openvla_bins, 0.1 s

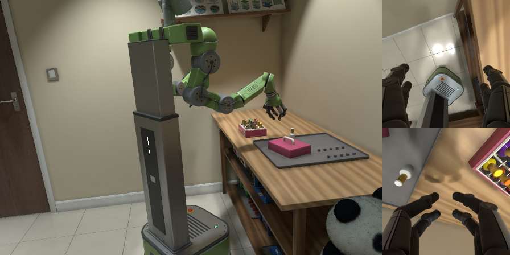R 518 -67 1743, 39 77 50, -65 -15 75, 22, tips 18 -19 146, 18 19 146, -18 19 147, -18 -19 147. L 68 -167 2153, 8 96 27, 97 -1 -24, 126, tips 18 74 147, 18 -74 147, -18 -74 147, -18 74 147. Base. Camera 581, -8 -96 -27

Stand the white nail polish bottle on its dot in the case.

139 131 115 130 126 125 45 128 128 128 128 128 128 128 128 128 128 128 128 128 128 128 128 128 128 255 128 128 128 128 128 128 128 128 128 128 128 128 128 128 128
